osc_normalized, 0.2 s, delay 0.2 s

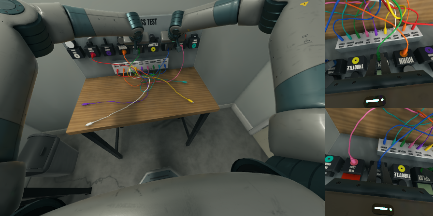R 867 -182 210, 70 1 -72, -1 100 0, 12. L 868 14 211, 69 1 -72, -1 100 1, 12. Base. Camera 123 -14 556, 59 -10 -80, -17 -99 0

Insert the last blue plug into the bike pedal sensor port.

[0.000, 0.000, 0.000, 0.000, 0.000, 0.000, 1.00, 0.000, 0.000, 0.000, 0.000, 0.000, 0.000, 1.00, -0.003, 0.000, -0.001]
